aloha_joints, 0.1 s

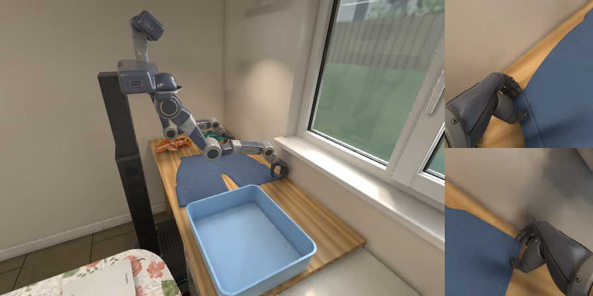R joints 6 40 6 39 5 -43 -14, 668 -264 826, 0 0 -100, 100 0 0, 42, tips 15 18 124, 21 75 125, 4 75 125, -12 76 122, -27 78 109. L joints -3 16 -2 74 -3 -53 6, 558 168 830, 0 0 -100, -100 0 0, 41, tips 15 -19 125, 21 -75 125, 4 -75 125, -12 -76 122, -27 -78 109. Torso joints 693. Base. Camera -58 -1059 1542, 37 81 -46, 91 -42 0
[-0.050, 0.280, -0.034, 1.287, -0.053, -0.925, 0.104, 0.43, 0.015, -0.019, 0.125, 0.021, -0.075, 0.125, 0.004, -0.075, 0.125, -0.012, -0.076, 0.122, -0.027, -0.078, 0.109, 0.107, 0.704, 0.098, 0.681, 0.082, -0.747, -0.246, 0.44, 0.015, 0.018, 0.124, 0.021, 0.075, 0.125, 0.004, 0.075, 0.125, -0.012, 0.076, 0.122, -0.027, 0.078, 0.109, 0.693, 0.000, 0.000, 0.000]

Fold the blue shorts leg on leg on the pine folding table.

[-0.049, 0.280, -0.034, 1.272, -0.054, -0.910, 0.104, 0.43, 0.015, -0.019, 0.125, 0.021, -0.074, 0.125, 0.004, -0.075, 0.125, -0.012, -0.075, 0.122, -0.027, -0.078, 0.109, 0.107, 0.707, 0.098, 0.663, 0.084, -0.732, -0.248, 0.44, 0.015, 0.019, 0.124, 0.021, 0.076, 0.125, 0.004, 0.075, 0.125, -0.012, 0.076, 0.122, -0.027, 0.077, 0.109, 0.693, 0.000, 0.000, 0.000]
